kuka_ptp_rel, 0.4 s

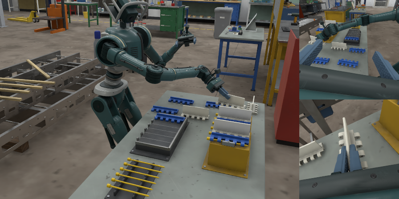R joints 74 17 -82 67 18 -68 -100, 720 -132 125, 82 -24 -53, -28 -96 -1, 6. L joints 17 40 24 115 -57 89 -51, 374 248 319, 18 -98 -11, -96 -16 -22, 110. Torso joints 409. Base. Camera 817 -1700 709, -31 87 -37, 94 34 2

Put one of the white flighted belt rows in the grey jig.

R: PTP_REL {A1 -1.47, A2 17.74, A3 0.88, A4 30.04, A5 0.37, A6 -8.14, A7 1.44}
R: GRIP(0.1)
L: PTP_REL {A1 0.00, A2 -0.01, A3 0.00, A4 -0.09, A5 0.01, A6 0.04, A7 -0.06}
